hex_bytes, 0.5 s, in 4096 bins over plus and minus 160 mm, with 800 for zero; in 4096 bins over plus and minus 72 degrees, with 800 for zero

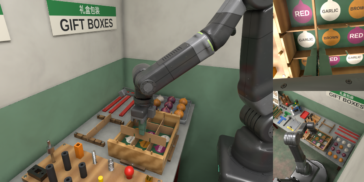R 22 401 528, -1 100 0, 41 0 91, 2. Base. Camera 499, 0 40 92, 100 0 0

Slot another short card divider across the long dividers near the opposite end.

7FF80C858800805800F7C800800800
